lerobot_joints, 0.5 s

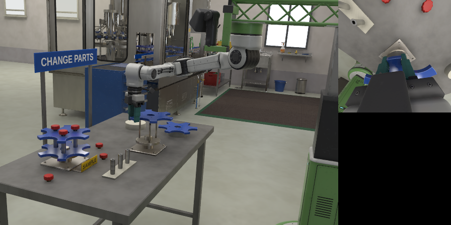R joints 30 77 -95 114 76 -91 25, 790 173 172, 0 0 -100, 86 -50 0, 35. Torso joints 538. Base. Camera 101 1612 604, 33 -91 -24, -94 -35 5
{"j1.pos": 29.8, "j2.pos": 76.6, "j3.pos": -95.1, "j4.pos": 114.3, "j5.pos": 75.9, "j6.pos": -91.0, "j7.pos": 25.2, "grip.pos": 37, "t1.pos": 538.2, "forward.pos": 0.0, "left.pos": 0.0, "turn_left.pos": 0.0}

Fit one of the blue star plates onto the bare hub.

{"j1.pos": 28.1, "j2.pos": 75.9, "j3.pos": -96.5, "j4.pos": 111.7, "j5.pos": 74.7, "j6.pos": -89.6, "j7.pos": 24.8, "grip.pos": 1, "t1.pos": 537.3, "forward.pos": 0.0, "left.pos": 0.0, "turn_left.pos": 0.0}
